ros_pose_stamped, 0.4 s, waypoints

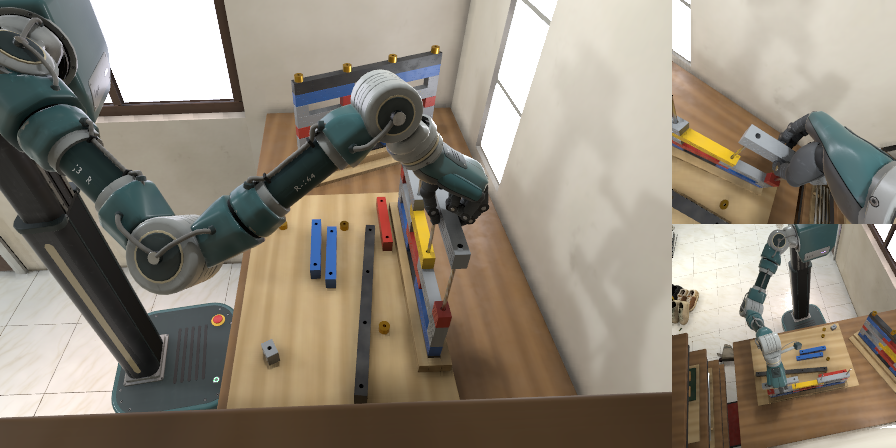R 654 -357 298, 1 0 -100, 99 -16 1, 17, tips 14 30 124, 24 61 126, 6 62 125, -10 42 56, -22 42 51. Base. Camera 417 -797 743, 11 71 -70, 99 -17 -2
pose: {position: {x: 0.6537, y: -0.3573, z: 0.2982}, orientation: {x: 0.762, y: 0.648, z: 0.005, w: 0.005}}
gripper: {position: 0.0169}
thumb: {thumb_x: 0.0143, thumb_y: 0.0298, thumb_z: 0.1241}
index: {index_x: 0.0235, index_y: 0.0614, index_z: 0.1257}
middle: {middle_x: 0.0059, middle_y: 0.0621, middle_z: 0.1247}
ring: {ring_x: -0.0099, ring_y: 0.0421, ring_z: 0.0560}
little: {little_x: -0.0218, little_y: 0.0417, little_z: 0.0511}
base: {forward: 0.0000, left: 0.0000, turn_left: 0.000}

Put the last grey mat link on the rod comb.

pose: {position: {x: 0.6537, y: -0.3573, z: 0.2922}, orientation: {x: 0.761, y: 0.648, z: 0.002, w: 0.004}}
gripper: {position: 0.0020}
thumb: {thumb_x: 0.0183, thumb_y: 0.0468, thumb_z: 0.1191}
index: {index_x: 0.0218, index_y: 0.0511, index_z: 0.1222}
middle: {middle_x: 0.0059, middle_y: 0.0551, middle_z: 0.1226}
ring: {ring_x: -0.0099, ring_y: 0.0431, ring_z: 0.0560}
little: {little_x: -0.0211, little_y: 0.0408, little_z: 0.0518}
base: {forward: -0.0006, left: -0.0003, turn_left: 0.000}
